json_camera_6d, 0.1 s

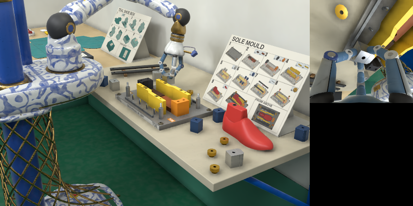R 66 -124 1724, -18 95 26, -80 1 -59, 30, tips 0 -20 144, 23 11 146, -23 11 146. Base. Camera 1487, -1 -92 -40
{"arm": {"position": [0.066, -0.124, 1.724], "rotation": [0.566, 0.320, -0.760, -0.804, 0.010, -0.595], "gripper": 0.030, "thumb": [0.000, -0.020, 0.144], "index": [0.023, 0.011, 0.146], "middle": [-0.023, 0.011, 0.146]}, "base": [0.000, 0.000, 0.000]}

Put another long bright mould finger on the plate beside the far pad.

{"arm": {"position": [0.065, -0.123, 1.724], "rotation": [0.560, 0.321, -0.763, -0.807, 0.002, -0.591], "gripper": 0.015, "thumb": [0.000, -0.008, 0.138], "index": [-0.012, 0.000, 0.125], "middle": [0.011, 0.001, 0.126]}, "base": [0.000, 0.000, 0.000]}
